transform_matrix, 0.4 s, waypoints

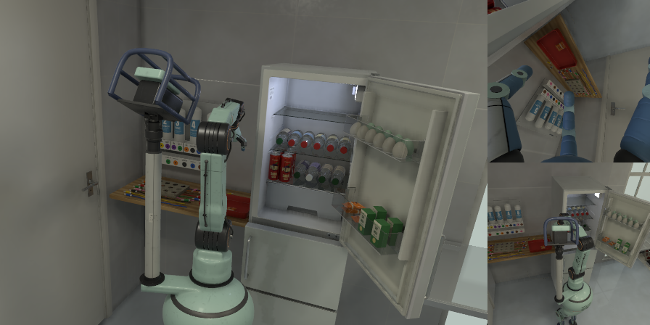R 408 -3 465, 52 8 -85, -27 96 -8, 110, tips 0 -69 147, 97 56 127, -7 4 147. Base. Camera -1175 -109 925, 95 2 -31, 4 -100 7
matrix: -0.810 -0.270 0.520 0.408 -0.270 0.960 0.077 -0.003 -0.520 -0.078 -0.851 0.465; gripper: 0.110; thumb: 0.000 -0.069 0.147; index: 0.097 0.056 0.127; middle: -0.007 0.004 0.147
base: 0.000 0.000 0.000

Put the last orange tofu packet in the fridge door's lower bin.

matrix: -0.812 -0.271 0.516 0.413 -0.269 0.960 0.081 -0.006 -0.517 -0.073 -0.853 0.463; gripper: 0.111; index: 0.098 0.056 0.126
base: 0.046 -0.030 0.098
